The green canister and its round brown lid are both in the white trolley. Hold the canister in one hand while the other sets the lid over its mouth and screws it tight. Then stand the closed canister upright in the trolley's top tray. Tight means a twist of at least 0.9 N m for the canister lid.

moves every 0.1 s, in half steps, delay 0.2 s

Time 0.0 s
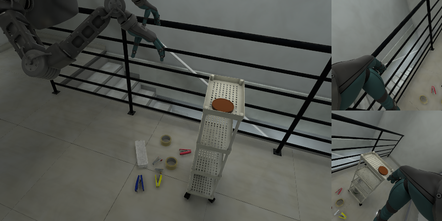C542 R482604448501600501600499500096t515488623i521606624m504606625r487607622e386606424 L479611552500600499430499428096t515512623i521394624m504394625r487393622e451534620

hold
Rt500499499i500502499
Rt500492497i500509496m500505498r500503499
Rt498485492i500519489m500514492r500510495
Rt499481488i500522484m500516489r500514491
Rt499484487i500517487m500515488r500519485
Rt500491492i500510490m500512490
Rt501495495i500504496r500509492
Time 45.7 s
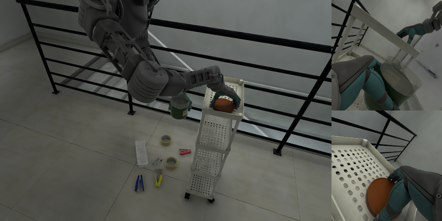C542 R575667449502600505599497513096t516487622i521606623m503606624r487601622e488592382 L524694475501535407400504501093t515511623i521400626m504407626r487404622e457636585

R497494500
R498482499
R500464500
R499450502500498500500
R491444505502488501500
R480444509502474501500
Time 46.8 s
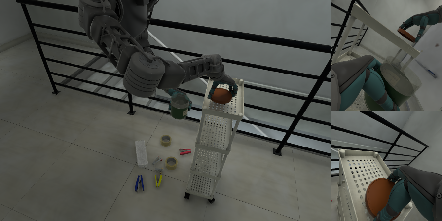C542 R567652452499600505591499541096t516487622i522606623m504605625r487601622e485581376 L524694475501535406400504501093t515511623i521400626m504407626r487404622e457636585

R436500531502420501500
R436500531502418501500 L500500500
R432500533502412501500
R427500536502406501500
R427502536503402500500e530524530
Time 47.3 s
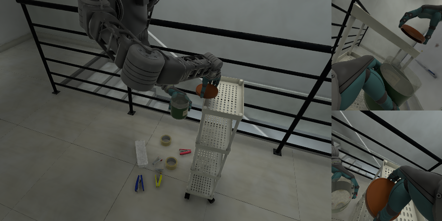C542 R551651459496600504545499589096t516487622i522606623m504605625r487601622e485577374 L524694475501535406400504501092t514511623i521400626m504407626r487404622e457635585

R430504536503400500500t498519504i499493502r501496501e541516538
R439508530500400500500e549514548
R447512527500400500500e554514557
R458518523500402500500e558510565
R465522518500402500500
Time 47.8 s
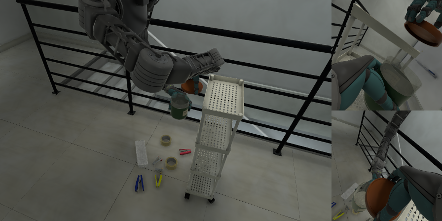C542 R534652468494600501464497593096t515486622i521605623m504605625r487600622e492582382 L524694475501535406400504501092t514511623i521400626m504407626r487404622e457636585

R473526514500406500500
R477530512500412500500
R481536510500422500500e538508567 L500500500499500502500
R487542507500432500500e532506562
R495546503500448500500
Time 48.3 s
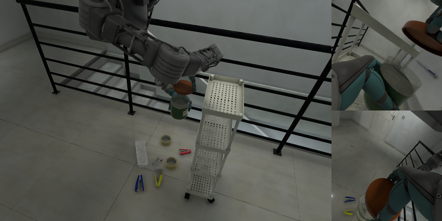C542 R525658472496600497407497536096t515486622i521605623m504605625r488600622e505585399 L524694475501535407400504501092t514511623i521400626m504407626r487404622e457636585

R499544502500464500500
R499534502498478499500
R500522500498486499500
R500510500500492500500t500520504i498494502
hold
